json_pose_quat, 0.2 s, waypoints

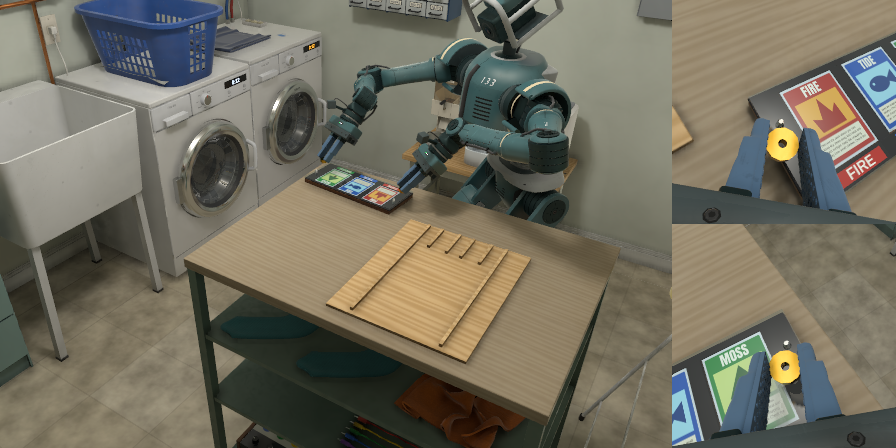R 576 -48 68, 67 23 -71, 33 -95 0, 22. L 420 191 68, 70 -7 -72, -9 -100 1, 24. Base. Camera 1043 1543 875, -25 -81 -53, -95 30 1
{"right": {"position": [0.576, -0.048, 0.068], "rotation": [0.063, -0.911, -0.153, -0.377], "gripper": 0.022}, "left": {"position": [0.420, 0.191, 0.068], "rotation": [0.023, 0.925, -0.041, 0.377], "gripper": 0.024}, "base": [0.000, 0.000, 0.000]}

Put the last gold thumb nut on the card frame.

{"right": {"position": [0.576, -0.048, 0.069], "gripper": 0.013}, "left": {"rotation": [0.023, 0.925, -0.044, 0.377], "gripper": 0.015}}
